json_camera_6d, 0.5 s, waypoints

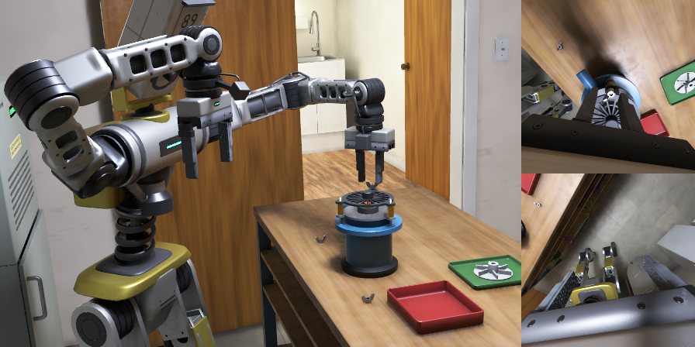R -90 -19 1179, 6 97 25, -44 25 -86, 110. L 266 10 1609, 6 97 25, 83 9 -55, 34. Base. Camera 1497, -6 -97 -25
{"right": {"position": [-0.090, -0.019, 1.179], "rotation": [0.897, 0.056, -0.439, -0.438, 0.254, -0.862], "gripper": 0.110}, "left": {"position": [0.266, 0.010, 1.609], "rotation": [0.557, -0.243, 0.794, 0.828, 0.093, -0.553], "gripper": 0.034}, "base": [0.000, 0.000, 0.000]}

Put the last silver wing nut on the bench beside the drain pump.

{"right": {"position": [-0.090, -0.019, 1.180], "rotation": [0.897, 0.056, -0.439, -0.438, 0.254, -0.862], "gripper": 0.110}, "left": {"position": [0.271, 0.019, 1.608], "rotation": [0.962, -0.125, 0.243, 0.266, 0.230, -0.936], "gripper": 0.000}, "base": [0.000, 0.000, 0.000]}
